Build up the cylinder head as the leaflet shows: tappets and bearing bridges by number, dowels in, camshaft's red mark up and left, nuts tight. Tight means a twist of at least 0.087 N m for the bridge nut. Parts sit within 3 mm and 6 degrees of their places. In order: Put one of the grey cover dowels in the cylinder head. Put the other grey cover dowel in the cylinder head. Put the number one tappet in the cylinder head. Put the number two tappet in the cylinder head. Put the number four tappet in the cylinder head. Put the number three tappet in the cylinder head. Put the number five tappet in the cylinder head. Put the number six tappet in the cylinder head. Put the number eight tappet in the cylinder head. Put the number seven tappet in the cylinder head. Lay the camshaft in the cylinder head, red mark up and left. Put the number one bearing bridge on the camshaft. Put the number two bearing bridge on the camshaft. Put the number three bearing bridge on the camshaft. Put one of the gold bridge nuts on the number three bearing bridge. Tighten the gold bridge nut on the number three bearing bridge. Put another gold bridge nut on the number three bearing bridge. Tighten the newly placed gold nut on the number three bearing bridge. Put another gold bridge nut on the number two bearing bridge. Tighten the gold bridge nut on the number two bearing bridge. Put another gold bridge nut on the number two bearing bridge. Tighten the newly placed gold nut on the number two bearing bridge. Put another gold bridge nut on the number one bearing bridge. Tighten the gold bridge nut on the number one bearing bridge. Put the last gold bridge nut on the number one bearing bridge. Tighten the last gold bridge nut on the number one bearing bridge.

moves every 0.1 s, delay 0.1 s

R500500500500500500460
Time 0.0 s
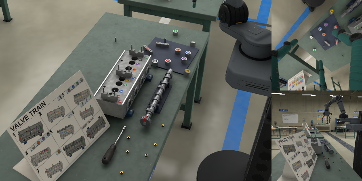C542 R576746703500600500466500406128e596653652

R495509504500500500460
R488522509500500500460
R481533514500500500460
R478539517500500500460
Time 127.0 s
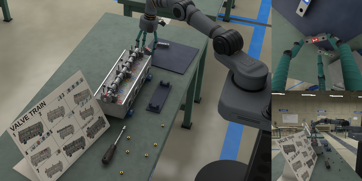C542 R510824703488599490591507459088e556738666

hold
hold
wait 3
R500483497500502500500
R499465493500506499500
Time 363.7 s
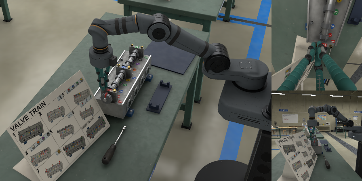C542 R464788581501600500591499541008e522711581

R500500500501552500500
R500500500500556500500
R500500500500557500500
R500499500500556500500
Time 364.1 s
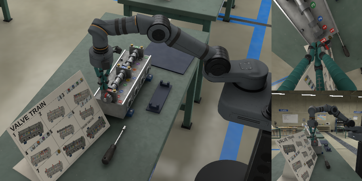C542 R464788581501600500593499463008e522711579

R500499500500556500500
R500499500500556500500
R500499500500556500500
R500499500500557500500
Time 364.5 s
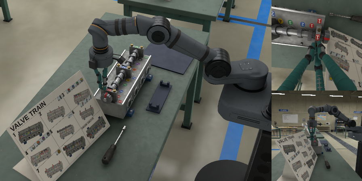C542 R464788581501600500532499405008e522712577

R500499500500557500500e499508493
R500499500501556500500
R500500500501556500500
R500500500500557500500
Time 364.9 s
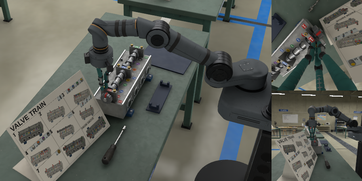C542 R464788581501600500449500414008e522715574

R500500500500557500500
R501500500500556500500
R501500500501556500500e499511495
R501499500501557500500
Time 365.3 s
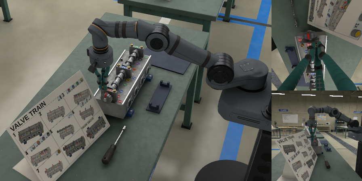C542 R464788581501600499401501484008e521719573

R501499500500556500500
R501499500500556500500
R501499500500557500500
R501499500500557500500e497515499
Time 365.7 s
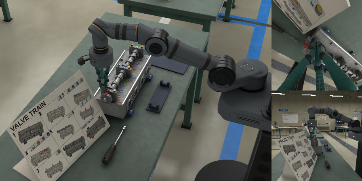C542 R464788581501600500417501556008e521722572

R501499500500554500500
R501499500500543500500
R501499500500529499500
R501499500500515499500
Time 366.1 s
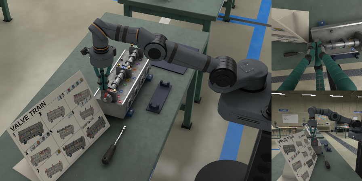C542 R464788581500600500481500598008e520728572

R501499500500505500500
hold
hold
R501499500500499500510
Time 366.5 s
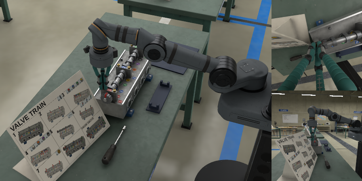C542 R463788581500600500495500600008e520729572

R501499500500499500508
hold
hold
R499501500500498500500
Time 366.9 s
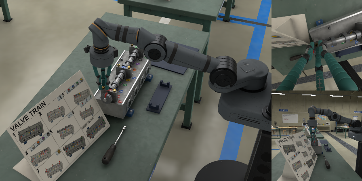C542 R464788581500600500495500600019e520728572

R500500500500486500500
R500500500500471500500
R500500500500457500500
R500500501500448500500
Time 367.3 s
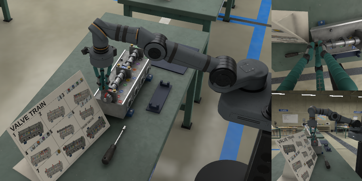C542 R464788581501600500473501596016e520727572

R500500500500445500500
R500499500500444500500e502492500
R500499500500443500500
R500500500500443500500
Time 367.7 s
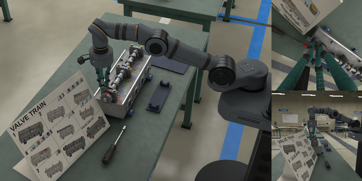C542 R464788581501600500406501535016e521721572

R500500500499444500500
R500500500499444500500
R499500500499444500500
R500500500499444500500
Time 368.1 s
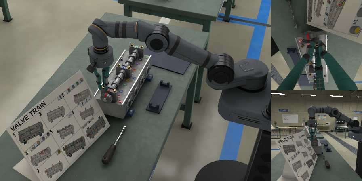C542 R464788581501600500413501451016e521716574

R500500500500443500500
R500500500500443500500e502495502
R500500500499444500500
R500500500499444500500
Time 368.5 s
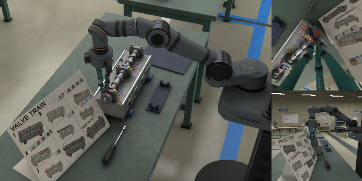C542 R464788581501600500482500402016e522713576

R500500501500444500500
R500499500500444500500
R500500499499444500500
R500500500499443500500
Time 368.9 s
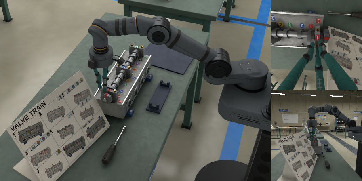C542 R464788581501600500554500416016e522711578

R500500501500443500500
R501500500500444500500
R500500500500444500500
R500500500500446500500
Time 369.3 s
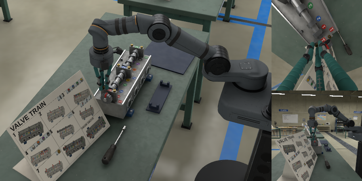C542 R464788581501600500600499498016e522710581

R500500500500457500500
R500500500500470500483
R500500500500485500500
R500500500500496500500
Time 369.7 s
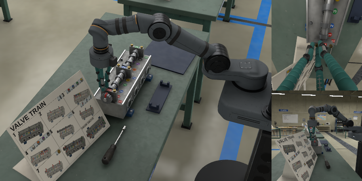C542 R464788581500600500585500553012e522710582

hold
hold
hold
R500500500500502500500
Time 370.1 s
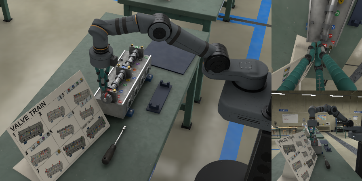C542 R464788581500600500584500554009e522710582

R501500500500514500500
R501500500500529500500e499499495
R500500500500543499500
R501500500500552499500
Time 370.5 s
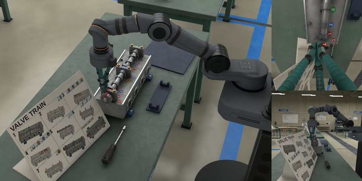C542 R464788581500600500597500526008e522711580

R501500500500556500500
R501500500500556500500
R501500500500556500500
R501500500500557500500
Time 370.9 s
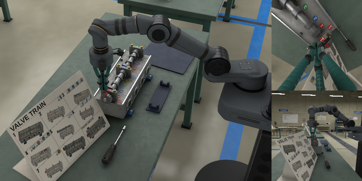C542 R464788581501600500583499445008e522711579

R501500500500557500500
R501500500500557500500e498506492
R501500500500556500500
R501500500501556500500
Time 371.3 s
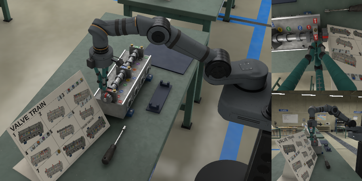C542 R464788581500600500511499401008e522713576

R501500500500557500500
R501500500500557500500
R501500500500556499500
R501500500500556499500
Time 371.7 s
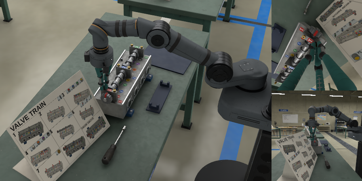C542 R464789581500600500431500427008e522715574

R501500500500557500500e499511495
R501500500501556500500
R501500500501556500500
R501500500500557500500
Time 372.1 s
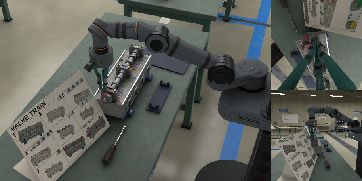C542 R464789581501600500400501505008e521720573

R501500500500557500500
R501500500500556500500e498513498
R501500500500556499500
R501500500501554499500
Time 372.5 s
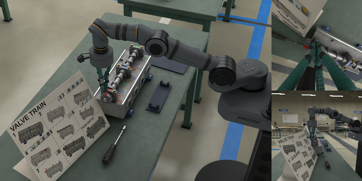C542 R464789581500600500440501580008e520725572

R501499500500543500500
R501499500500530500500
R501499500500515500500
hold
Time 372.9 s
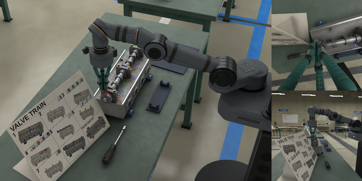C542 R464789581500600500494500600008e520728572

hold
R501499500500500499510
R501499500500500500508
hold
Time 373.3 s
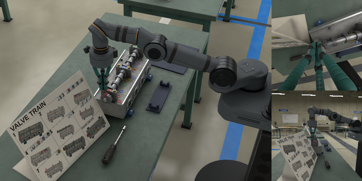C542 R464789581501600500496500600011e520728572

R500500500
R499501500500497499500
R499500501500485499500e498500502
R500500501500471500500
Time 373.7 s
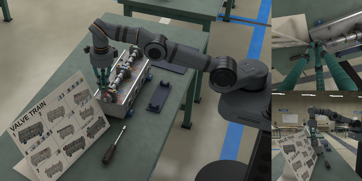C542 R464789581501600500490500600016e520728572

R501500499500457501500
R500499499500448500500
R500500500500445500500
R499500501500444500500
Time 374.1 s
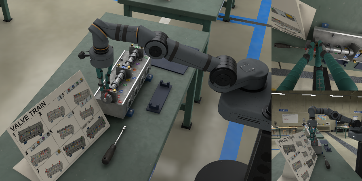C542 R464788581501600500430500571016e521723572

R500499500499443500500e502491503
R500499499499443500500
R500500501500444500500
R500500500500444500500
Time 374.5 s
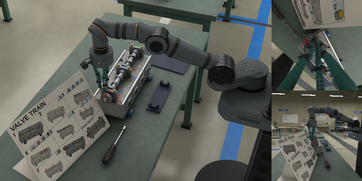C542 R464788581501600500400501503016e521719573

R500500500499443500500
R500500500499443500500
R500500501499444500500e502494504
R500500500500444500500
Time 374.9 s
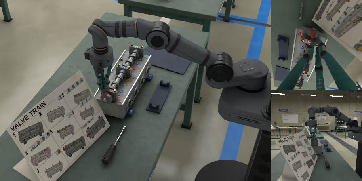C542 R464789581501600500442501418016e522714575

R500500500500444500500
R500500500499444500500
R500500501499443500500
R500500500500443500500
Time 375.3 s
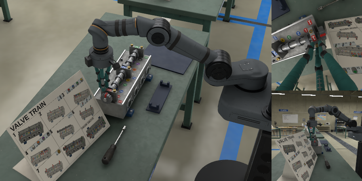C542 R464789581501600500525500403016e522711577

R500500499500444500500
R500500499500444500500
R500500501500444500500
R500500501499444500500
